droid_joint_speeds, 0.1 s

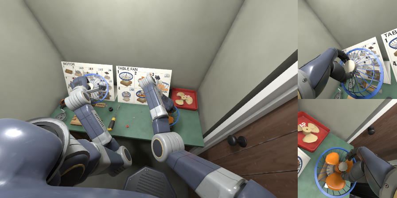R joints -52 59 31 39 -59 -112 116, 498 32 164, 0 0 -100, -2 -100 0, 50, tips 13 14 124, 23 79 126, 8 80 125, -10 41 60, -21 41 54. L joints -18 16 64 119 -3 -56 -8, 437 499 290, 42 34 -84, -57 -62 -54, 38, tips 16 -20 124, 23 -73 125, 6 -71 126, -10 -43 56, -22 -42 51. Torso joints 705. Base. Camera 106 24 741, 60 18 -78, 29 -96 0

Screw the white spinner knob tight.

[-0.09, -0.23, -0.23, 0.68, -0.02, 0.06, -0.91, 0.42, 0.000, 0.000, 0.000, 0.000, 0.000, 0.000, 0.000, 0.000, 0.000, 0.001, -0.010, 0.008, 0.005, -0.005, 0.017, 0.00, 0.00, 0.00, 0.00, 0.00, 0.00, 0.00, 0.77, 0.000, 0.000, 0.000, 0.000, 0.000, 0.000, 0.000, 0.000, 0.000, 0.000, 0.000, 0.000, 0.000, 0.000, 0.000, 0.000, 0.000, 0.000, 0.00]
